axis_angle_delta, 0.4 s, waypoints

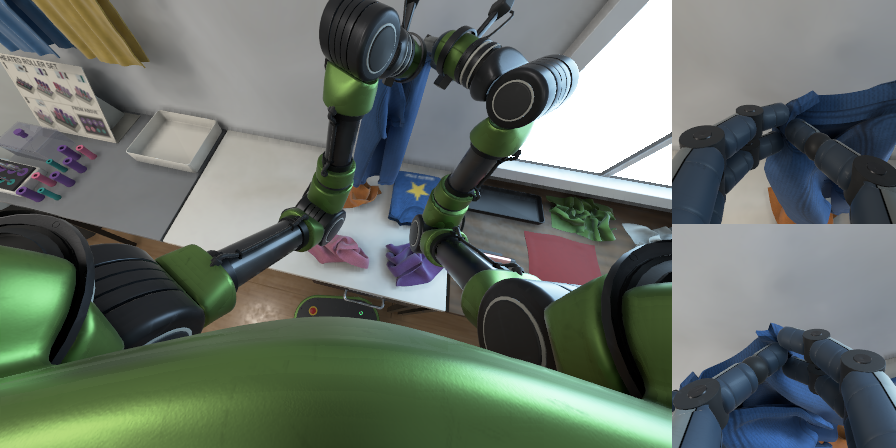R 600 -184 1321, 88 0 -47, -22 -88 -42, 0, tips 0 -6 145, 12 4 147, -12 5 145. L 601 -83 1321, 88 0 -47, -12 -96 -23, 0, tips 0 9 145, 12 -5 147, -12 -6 147. Base. Head 3 66. Camera 93 -4 1600, 41 2 -91, 5 -100 0

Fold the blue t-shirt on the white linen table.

right position: 0.1 0.2 0.0; rotation: -0.94 0.18 -0.29 0.2; thumb: 0.0 2.6 -1.6; index: 0.0 -2.2 -1.2; middle: 0.0 -1.7 -0.9
left position: 0.1 0.2 0.0; rotation: -0.72 -0.63 -0.29 0.1; gripper: 0.0; thumb: 0.0 -2.6 -1.5; index: 0.0 2.2 -1.1; middle: 0.0 2.0 -1.0
base: -5.4 -6.2 -7.8
